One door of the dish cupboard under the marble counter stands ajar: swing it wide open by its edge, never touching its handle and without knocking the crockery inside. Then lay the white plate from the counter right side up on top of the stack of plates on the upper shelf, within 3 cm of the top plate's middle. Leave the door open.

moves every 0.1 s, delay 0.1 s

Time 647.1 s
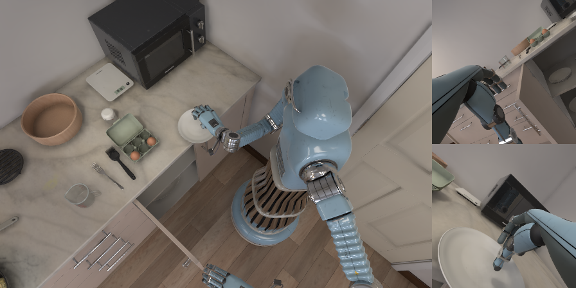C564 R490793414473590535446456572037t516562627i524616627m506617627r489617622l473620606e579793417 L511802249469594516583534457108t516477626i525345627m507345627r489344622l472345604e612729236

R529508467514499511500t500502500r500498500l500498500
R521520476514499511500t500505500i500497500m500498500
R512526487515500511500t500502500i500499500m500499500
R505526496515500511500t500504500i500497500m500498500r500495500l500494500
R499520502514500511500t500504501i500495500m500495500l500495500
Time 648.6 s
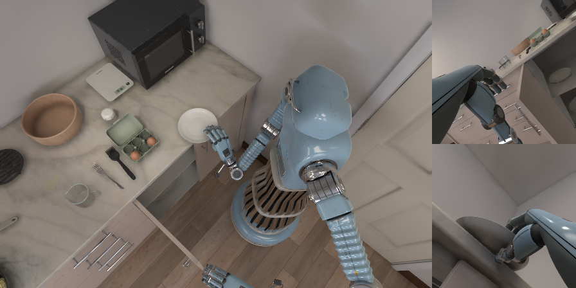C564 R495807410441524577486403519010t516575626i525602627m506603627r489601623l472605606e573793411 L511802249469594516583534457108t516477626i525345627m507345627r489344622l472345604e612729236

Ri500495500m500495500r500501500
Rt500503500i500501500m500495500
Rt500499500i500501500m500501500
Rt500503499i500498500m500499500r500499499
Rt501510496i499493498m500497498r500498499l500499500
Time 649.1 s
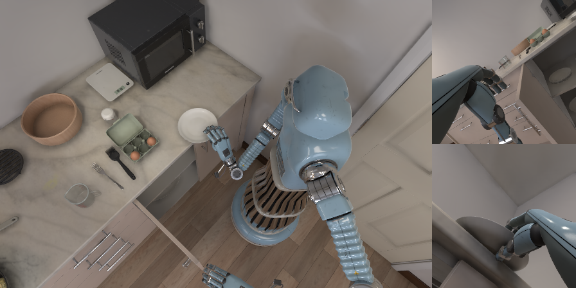C564 R495807410441524577485403519004t516578627i525600627m506599628r489601623l473606606e573793411 L511802249469594516583534457108t516477626i525345627m507345627r489344622l472345604e612729236

Rt501517493i498489497m500494498r500497499
Rt502518492i498488496m500493497
Rt502516493l500499500
R500500500r500497499
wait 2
R500496500501500500500
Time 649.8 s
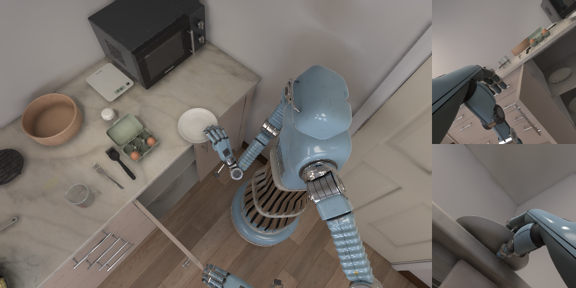C564 R495807410441524577486403519000t516582625i525598627m507599627r489600622l473605606e573793411 L511802249469594516583534457108t516477626i525345627m507345627r489344622l472345604e612729236

R501489499503500500500
R502482499506500500500
R503477498508499500500
R503475497509499500500e508499515
R502473496509499501500e508499513
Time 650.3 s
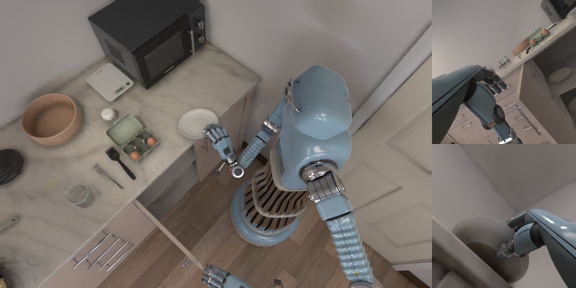C564 R496798409440517578484402509000t517583625i526599628m507597627r489599622l473606606e576793418 L511802249469594516583534457108t516477626i525345627m507345627r489344622l472345604e612729236

R500475490508497501500
R499479482507495501500
R496485472505492501500t501514494i497486495m499496499r500498500
R494490462503489501500
R493491456501487501500
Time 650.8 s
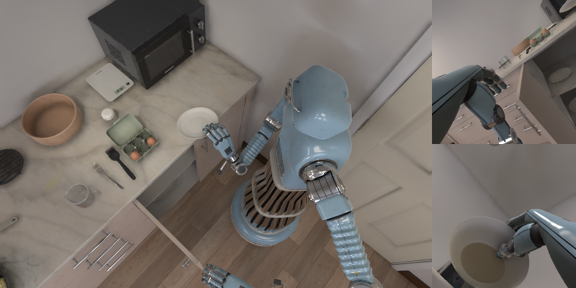C564 R494787398433508574484401496000t517583625i525599628m506597627r489598622l473606606e576792419 L511802249469594516583534457108t516477626i525345627m507345627r489344622l472345604e612729236

R492492454501486501500
R492492455501486501500
R492493455501487500500
R492493455500487500500
R492493455500486501500
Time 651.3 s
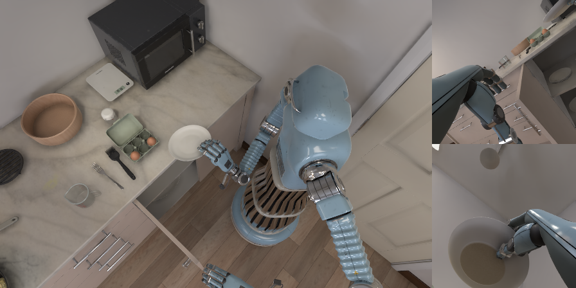C564 R489783372417507555486401491000t517583625i525599628m506597627r489598622l472606607e569793410 L511802249469594516583534457108t516477626i525345627m507345627r489344622l472345604e612729236

R492493456501486501500
R491492457501486500500
R491492456500486500500
R492492456500487500500
R493493462500489500500
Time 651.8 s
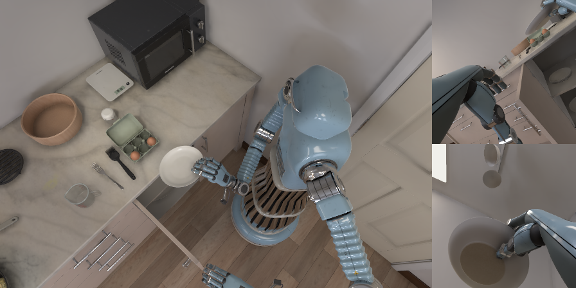C564 R483779346406507532488401488000t517583625i525599628m506597627r489598622l472606607e561790401 L511802249469594516583534457108t516477626i525345627m507345627r489344622l472345604e612729236

R494494469500490500500
R496496478500493500500 L500499501
R497497487501496501500
R499498493500497501500
hold
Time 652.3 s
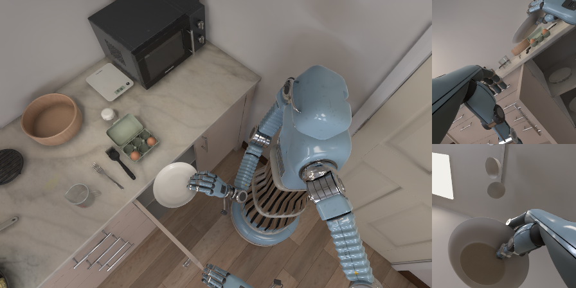C564 R480777332402507520490402486000t517583625i525599628m506597627r489598622l472606607e557789396 L511802249469594516583534457108t516477626i525345627m507345627r489344622l472345604e612729236

hold
hold
hold
Rt500514494i498486494r500498500
R501499502
hold
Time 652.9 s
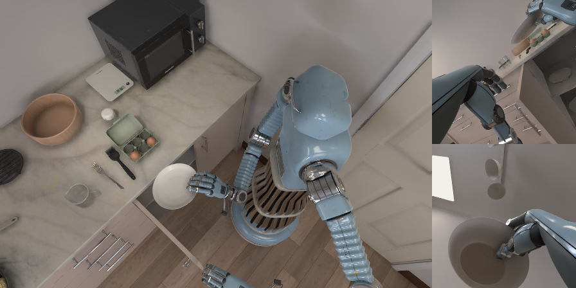C564 R480777332402507519490401486000t517583625i525599628m506597627r489598622l472606607e557789396 L511802249469594516583534457108t516477626i525345627m507345627r489344622l472345604e612729236

hold
hold
R500499500
R500501500 L500502501
R500505501e499506500 L500506501e500506500
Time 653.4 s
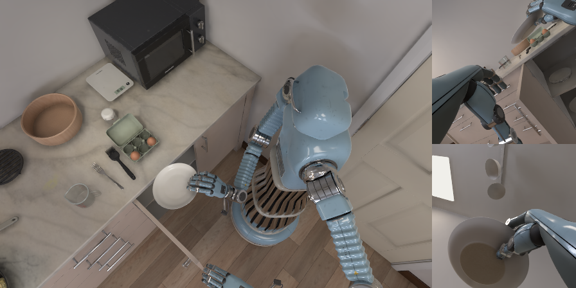C564 R480777332402507519490401486000t517583625i525599628m506597627r489598622l472606607e557789396 L511802249469594516583534457108t516477626i525345627m507345627r489344622l472345604e612730236

R500509501e498511501 L500509500e500509500
R500512500e497514502 L501512500e500512500
R501514500e496515501 L501515500e499514500
R501518501e496518502 L500519501e498517500
R500521501e496520501 L500522501e498520500
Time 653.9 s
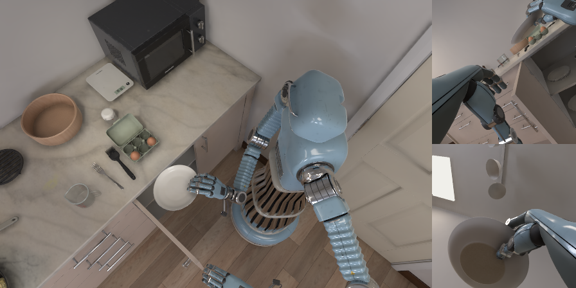C564 R480784332402507519490401486000t517583625i525599628m506597627r489598623l472606607e556797396 L511810249470594516583534457108t516477626i525345627m507345627r489344622l472345604e612737236

R499524500e496521500 L500524500e498522500
R500525500e496521499 L500525500e498523501
R501521500e497521501 L500522500e498520500
R501520500e497521501 L501521501500500499500e499519500
R500520501e497521502 L501520501e499519500
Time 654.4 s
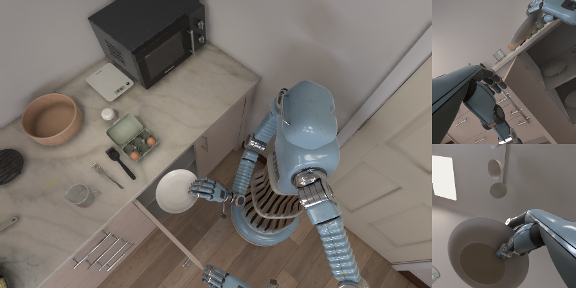C564 R480797332402507519490401486000t517583625i525599628m506597627r489598623l472606607e554809396 L511823249470594516583534457108t516477626i525345627m507345627r489344622l472345604e611749237

R500520501e497522502 L500520500e499519500
R500520500e497522502 L500520500e498519500
R500520500e497522502 L500521501e498519500
R500521501e497522502 L500521501e498520501
R500522501e497522502 L500522500e498520501
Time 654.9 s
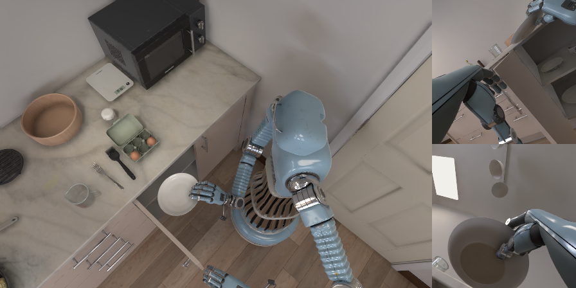C564 R480809332402508519490401486000t517583625i525599628m506597627r489598623l472606607e553821397 L511835249470594516584534457108t516477626i525345627m507345627r489344622l472345604e610760237

R500520500e497522502 L501521500e498519501
R500520500e497522502 L501521500e498519501
R501519500e497522502 L500520501e498519501
R501520500t500513494i497486493m500497499r500497499l501498499e496522502 L500521501e498520501
R500520501e496522502 L500520500e498519501
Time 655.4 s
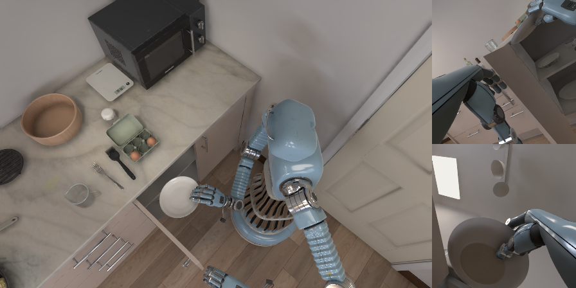C564 R480821332402508519490401486000t517583625i525599628m506597627r489598623l472606607e551834398 L511846249470594516584534457108t516477626i525345627m507345627r489344622l472345604e609770237

R500519501e497522503 L500519500e498518501
R500520500e497522502 L500521501e498519501
R501520500e496522502 L501521501e498519501
R500521500e496522502 L500521500e498519501
R500521501500500500500e496522502 L500521500e497519501
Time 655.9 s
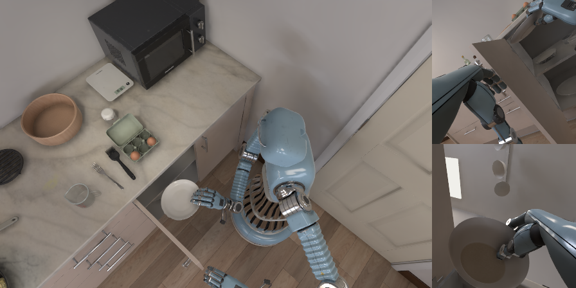C564 R480833332402508519490401486000t516582625i525598628m506597627r489598622l473606606e549846399 L511858249470594516584534457108t516477626i525345627m507345627r489344622l472345604e607781238

R500520501e497522503 L500520500e497518501
R501519500e497522502 L500520501e498518501
R501518500e496522502 L501519501e498518501
R500519500e496522502 L501519500e498518502
R500519500e496522501 L500520500e498518502
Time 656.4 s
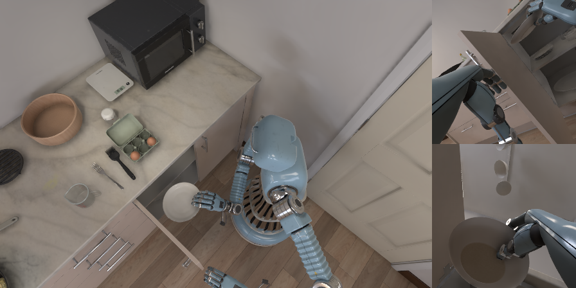C564 R480844332402508519489402486000t516582625i525598628m506597627r489598622l473606606e548859400 L511869249470594516584533457108t516477626i525345627m507345627r489344622l472345604e606791238

R500520501e496522501 L500521500e497519501
R500519501e496522502 L500520500e497518501
R501519500e495522502 L500519501e497518502
R501519500e495522501 L500519501e498518502
R500519501e496522501 L500519500e497518502
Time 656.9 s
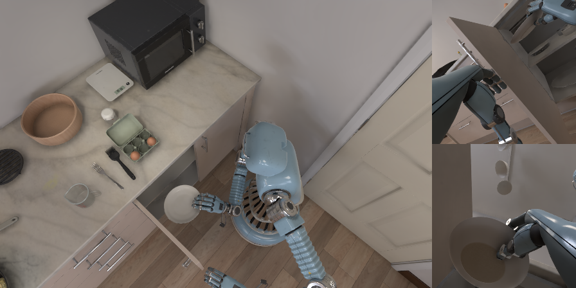C564 R480856332402508519489402486000t516582625i525598628m506597627r489598622l473606606e546871401 L511881249470594516584534457108t516477626i525345627m507345627r489344622l472345604e604801239

R500519501e496522501 L501520500e497518502
R500518500e495522501 L500519500e497518502
R500517500500500502500e494522501 L500518500e497517502
R500515500e495522502 L500516500e498515502
R501512500m500498500l499499500e495521503 L500512500e498513502
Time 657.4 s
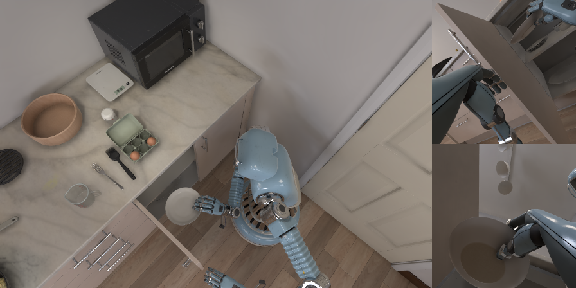C564 R480866332402507519490401486000t516582625i525598628m506597627r489598622l473606606e544883402 L511891249470594516584533457108t516477626i525345627m507345627r489344622l472345604e603810241

R501508500e496514502 L500509501e499509502
R500504501e497507501 L500506501500500501500e499507501
Re497502500
Rl500498499
R501500500500500501500
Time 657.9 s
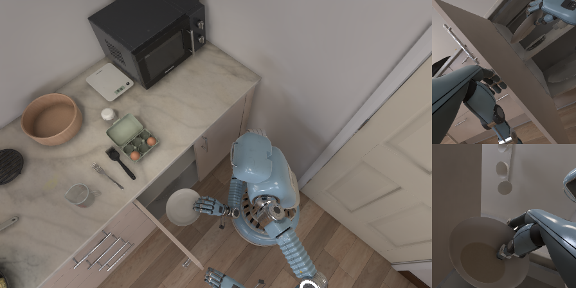C564 R480869332402507519490401486000t516582625i525598628m506597628r489598622l472606606e542887402 L511895249470594516583534457108t516477626i525345627m507345627r489344622l472345604e603813241

hold
hold
R494500504500502500500
R486500510499505499500
R474500518499508499500
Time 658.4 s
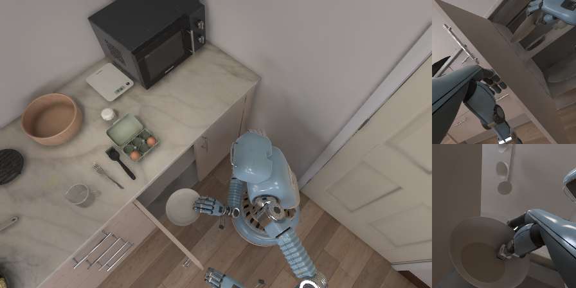C564 R478869334403508521490401487000t516582625i525598628m506597628r489597622l472606606e542887402 L511895249470594516583534457108t516477626i525345627m507345627r489344622l472345604e603813241

R464500524499511498500
R459500527498513497500
R458500528497514497500
R458500529498514497500
R457500529498513498500
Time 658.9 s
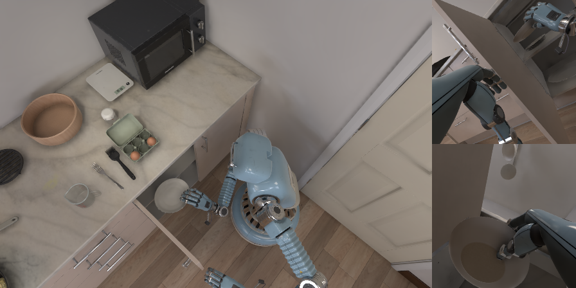C564 R458870349410514542482402493000t516582625i525598628m506597628r489597622l472606606e534886401 L511895249470594516583534457108t516477626i525345627m507345627r489344622l472345604e603813241

R457500529498511498500
R457500529498510497500
R458499530499510498500t500513495m500497499l501497500
R458499530499509498500
R457500530499507498500
